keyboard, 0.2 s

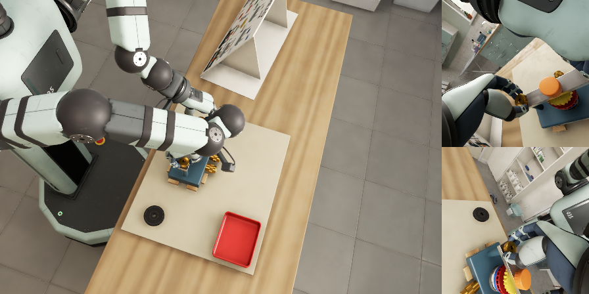R -49 807 343, -1 100 1, -100 -1 -8, 20, tips 12 22 104, 20 55 106, 5 56 105, -8 36 47. L -10 807 463, 0 100 -1, -100 0 -3, 20, tips 13 -22 104, 21 -55 105, 5 -55 105, -9 -36 47. Base. Camera 936, 5 90 43, 100 -5 0

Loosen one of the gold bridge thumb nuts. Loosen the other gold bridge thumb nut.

R> d1 w1 thumb -1 -7 1 index 1 4 1 middle 0 4 1 L> a1 r1 w1 e1 thumb 0 6 1 index 0 -4 1 middle 0 -4 1
